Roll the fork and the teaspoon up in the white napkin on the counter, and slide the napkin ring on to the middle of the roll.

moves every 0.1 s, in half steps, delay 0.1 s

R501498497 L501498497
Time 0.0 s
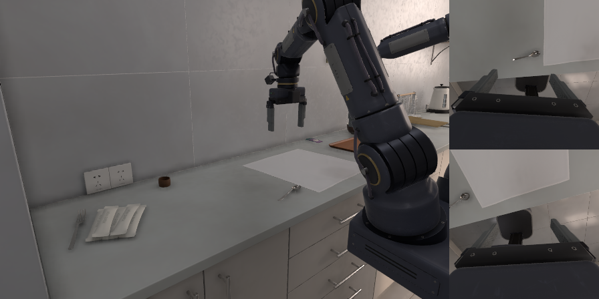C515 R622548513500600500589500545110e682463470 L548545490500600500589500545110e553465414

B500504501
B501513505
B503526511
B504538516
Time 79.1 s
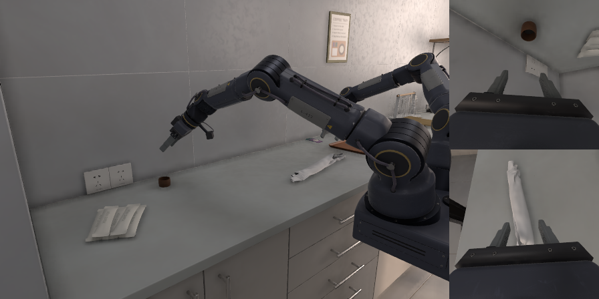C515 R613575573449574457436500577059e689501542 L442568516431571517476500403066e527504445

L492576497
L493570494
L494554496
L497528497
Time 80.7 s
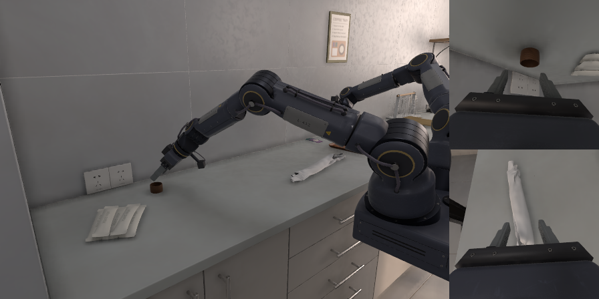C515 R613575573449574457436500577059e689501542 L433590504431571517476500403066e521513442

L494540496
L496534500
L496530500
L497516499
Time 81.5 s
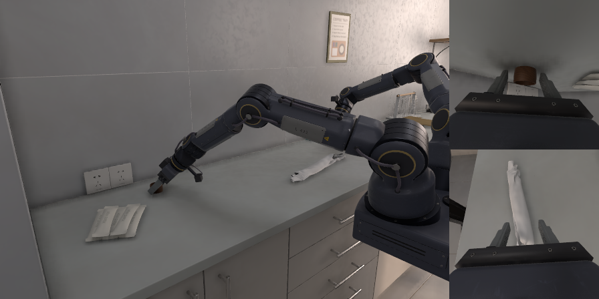C515 R613575573449574457436500577059e689501542 L431600503431571517476500403066e520519444

L502498499500500500460
hold
L501498497500500500460
L501498497500500500490
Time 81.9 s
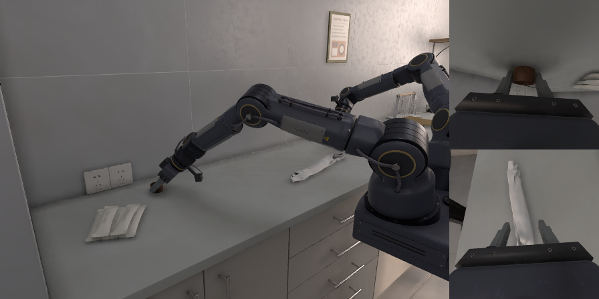C515 R613575573449574457436500577059e689501542 L431600503432571517476500403045e520519444

L501498497500500500490
L501498497500500500490
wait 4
R496500491 L502468499
R488502483502500499500 L504436498
R482502475504498498500 L513408499
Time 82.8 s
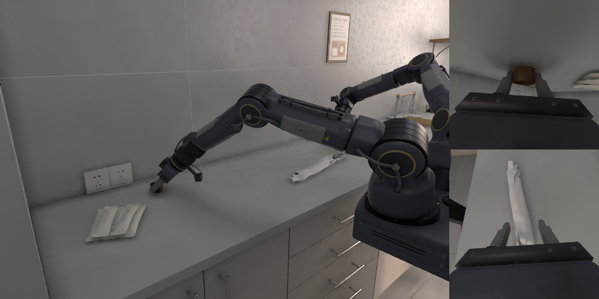C515 R612575572449574457436500577059e689500542 L431596503431571517476500403045e520515443

R475504469503498497500 L527404497503498497500e512438473
R470506463503498497500 L559424495506490480500e511442466
R466508458505496496500 L592456494511480460500
R465508456505496496500 L616488494514476452500
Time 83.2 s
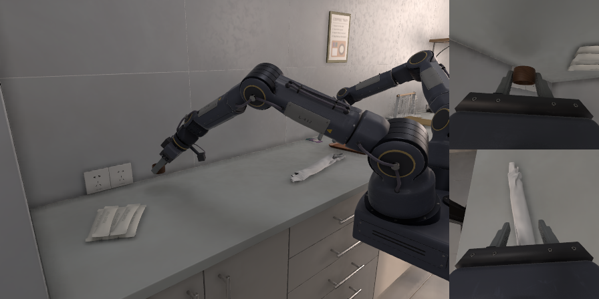C515 R607577566451577458434500576059e686498541 L440579502437576516481505402045e523503436

R464508455505498496500 L625506494513476450500
R464508455505498496500 L629516495513476450500
R465508456505496496500 L627516495513476450500
R462508455503496497500 L630516496515474450500
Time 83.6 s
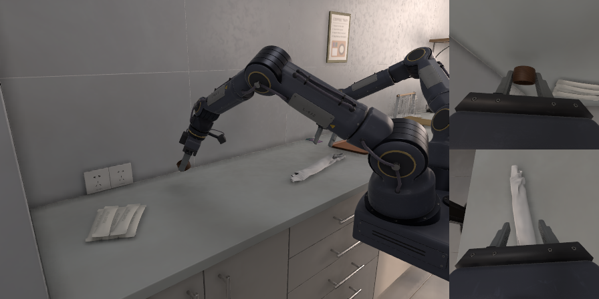C515 R599579557455579459433500574059e682495540 L465580502463592516502518402045e526495430

R465508456503498497500 L627514495513474450500
R465508456505498496500 L627512495514476452500
R465508456505496496500 L628512497514476452500
R465506456505496496500 L626510498513476450500
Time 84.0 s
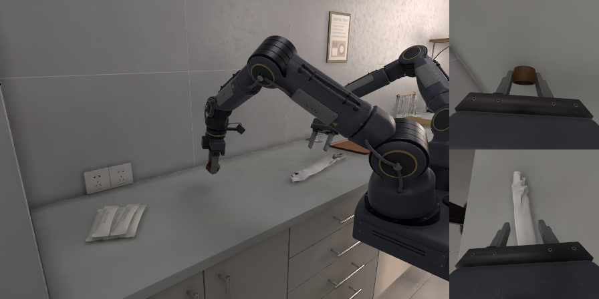C515 R591581548458582460431500572059e676494539 L491583501492597522526523406045e527492424

R465508456505498496500 L628510497513476450500
R465508456505498496500 L626508498514476452500
R465508456503498497500 L624508499514476452500
R466508458505496496500 L624506499515474450500
